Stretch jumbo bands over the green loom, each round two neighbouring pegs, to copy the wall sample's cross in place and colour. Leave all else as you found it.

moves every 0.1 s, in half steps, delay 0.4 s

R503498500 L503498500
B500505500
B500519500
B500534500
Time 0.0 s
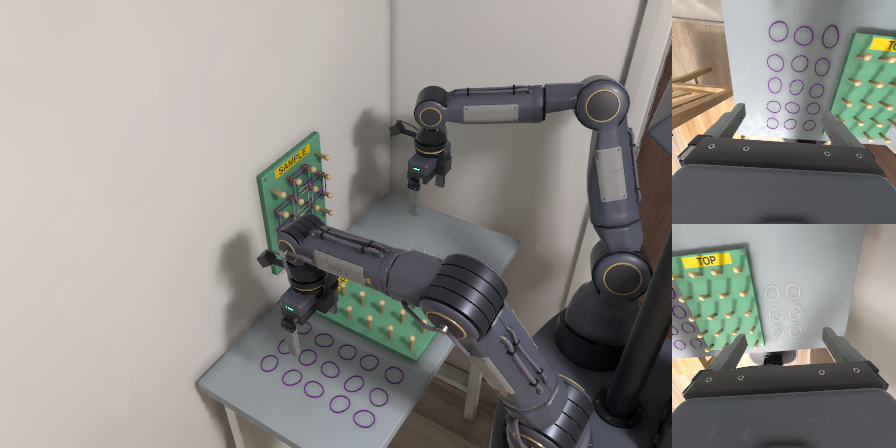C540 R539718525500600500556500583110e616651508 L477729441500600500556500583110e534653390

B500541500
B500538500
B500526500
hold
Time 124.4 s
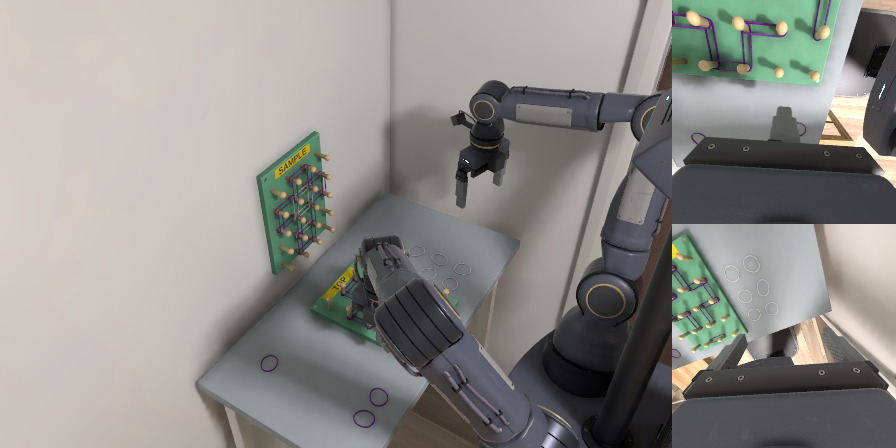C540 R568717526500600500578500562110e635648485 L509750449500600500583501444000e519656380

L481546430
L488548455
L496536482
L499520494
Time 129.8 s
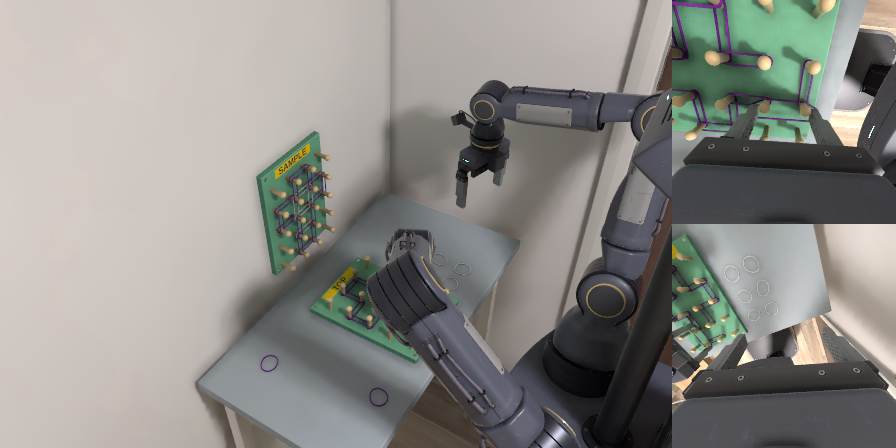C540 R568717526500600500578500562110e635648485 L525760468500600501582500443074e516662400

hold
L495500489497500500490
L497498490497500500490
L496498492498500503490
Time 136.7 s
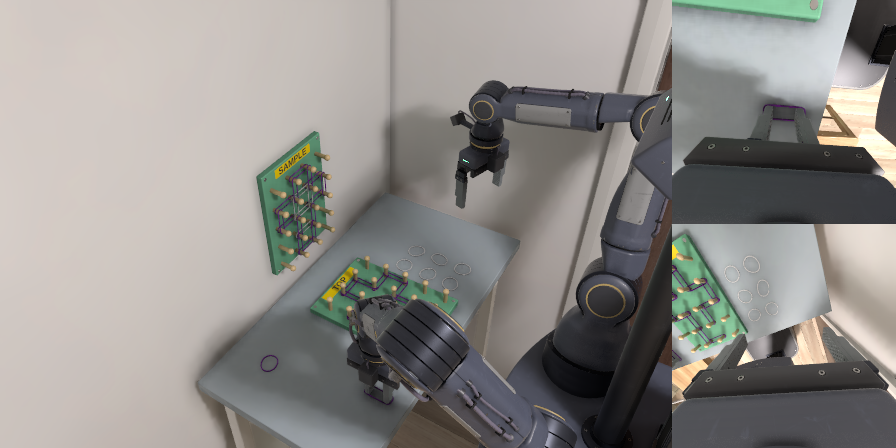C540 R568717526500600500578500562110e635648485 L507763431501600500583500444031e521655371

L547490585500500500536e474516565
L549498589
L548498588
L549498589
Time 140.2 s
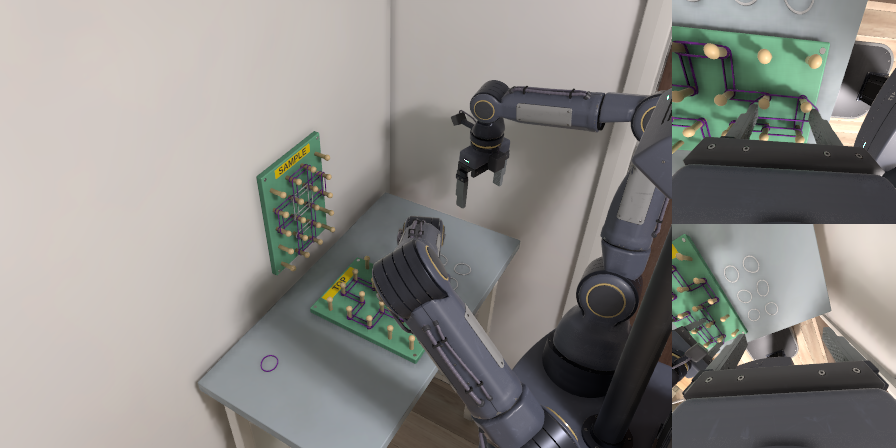C540 R568717526500600500578500562110e635648485 L532760478501600502583500444073e518664409

L497500493497500500490
L496500492497500500490
L497498493499500502490
L497498493499500502490
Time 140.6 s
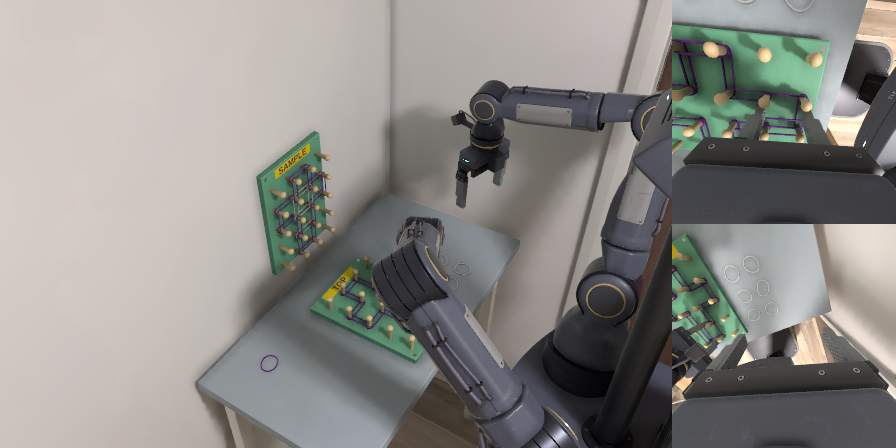C540 R568717526500600500578500562110e635648485 L531760478501600501582500443051e518664409

L497500493497500500490
L496500495497498500490
L497500493499498502490
L497498493499500502500
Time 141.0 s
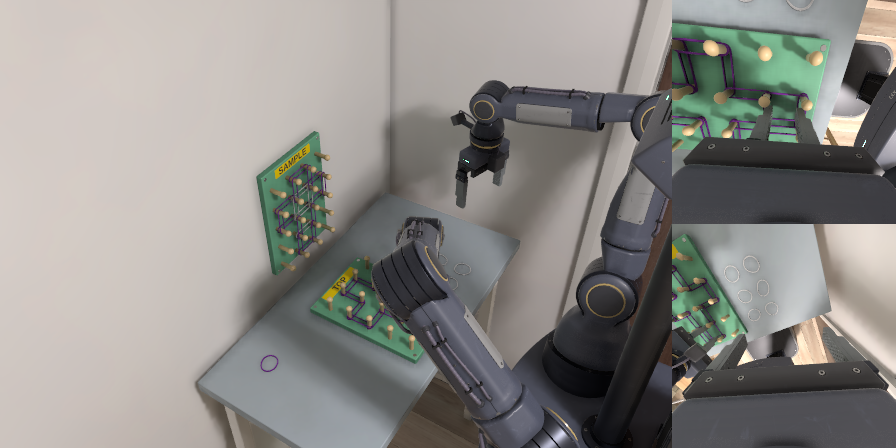C540 R568717526500600500578500562110e635648485 L531760477501600501583500444030e518664409

L499498494
L503498500
L505498506
L511494513
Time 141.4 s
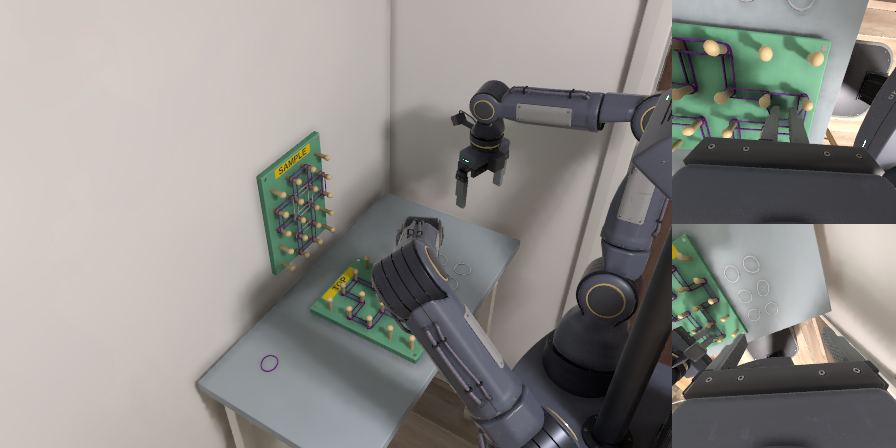C540 R568717526500600500578500562110e635648485 L531761477501600501583500444010e518664409

L514492518
L517492522
L517494522
L514482518
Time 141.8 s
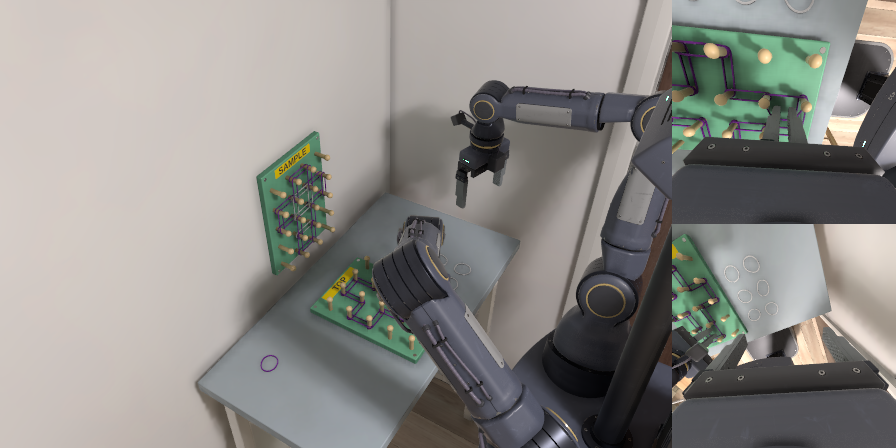C540 R568717526500600500578500562110e635648485 L532760478500600501583500444010e519664410

L511458513
L505454506
hold
L501494498
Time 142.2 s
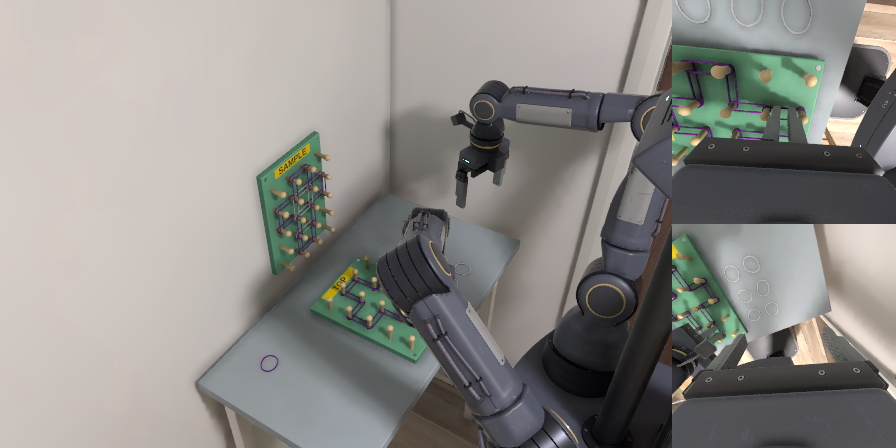C540 R568717526500600500578500562110e635648485 L535759483500600500583500444010e520666414

hold
hold
hold
R497512493500498500460 L489492492500486500500
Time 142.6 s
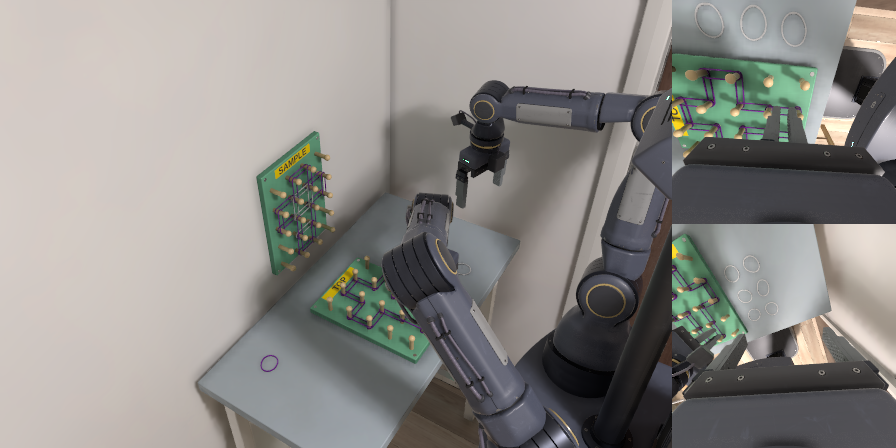C540 R568717526500600500578500562110e635648485 L536752485500600500583500444010e522664413

R493530490500496500460 L470484486500472500500
R486552485500494500460 L446472476500466500500e487490466
R481572482500494500500 L427462468500464500540e484490457
R480584480500494500460 L416456462500464500540
R484586481500494500460 L418458464500466500540
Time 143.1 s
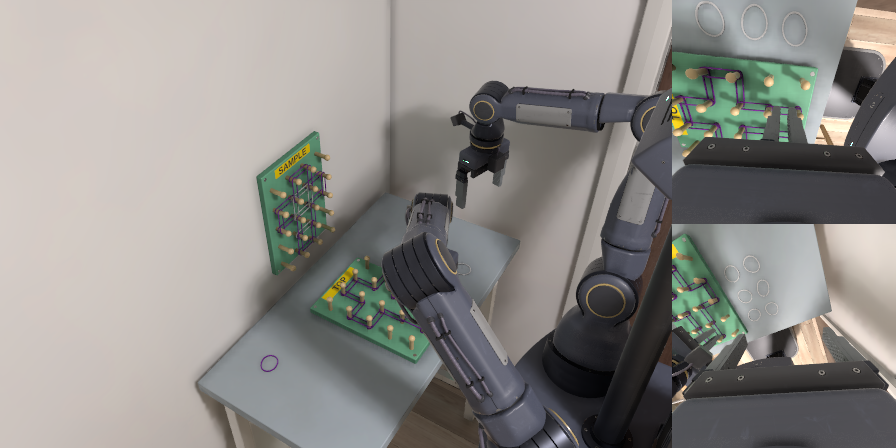C540 R568718525500600500578500563110e635648485 L535752484500600500585500447010e522664413

R487590484502494501460 L416456462500466500540
R488590486502494501460 L416456462499466502540
R491590489500494500460 L415456461499464502540
R493584493500494500466 L415458464500464500540
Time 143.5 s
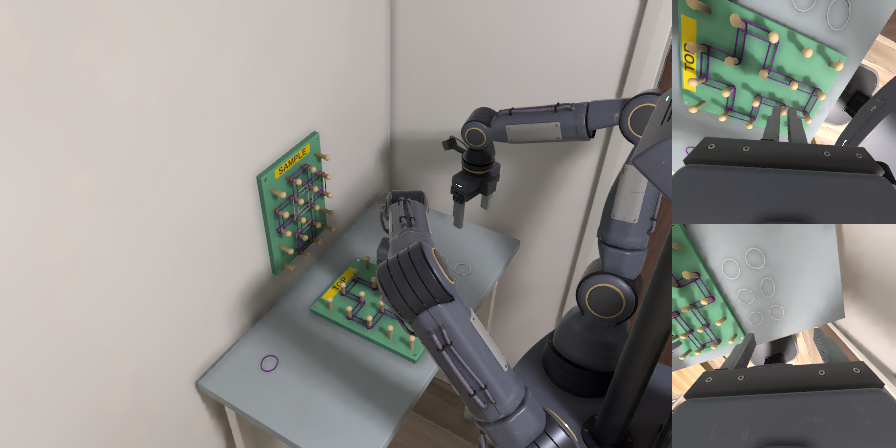C540 R564733522500600500575500566077e630648488 L521745479500600500596500471010e520661404

R496562495499494502500 L415456464500466500540
R500540497500494503500 L416456462500466500540
R501518498502496501500 L416456462500466500535
R501504498 L418458464499466502500
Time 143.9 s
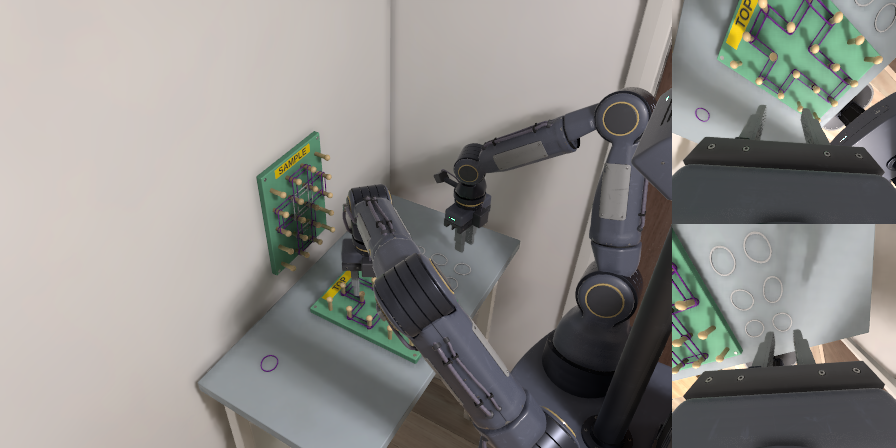C540 R561752520501600500572500570019e621650493 L503735471500600500600500496050e518659396

L420458465499466502500
L424460465500466500500
L438468473500466500500
L463480483500468500500
